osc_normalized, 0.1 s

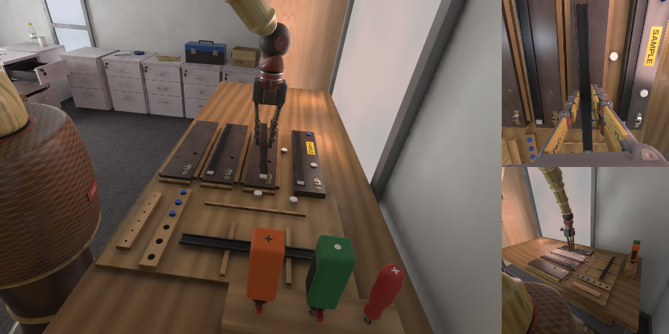R 684 97 104, -1 0 -100, 98 -21 -1, 25. Base. Camera 494 -615 487, 18 81 -55, 98 -17 6

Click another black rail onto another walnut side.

[0.026, 0.111, -0.037, 0.001, -0.004, -0.007, 0.79, 0.000, 0.000, 0.000]
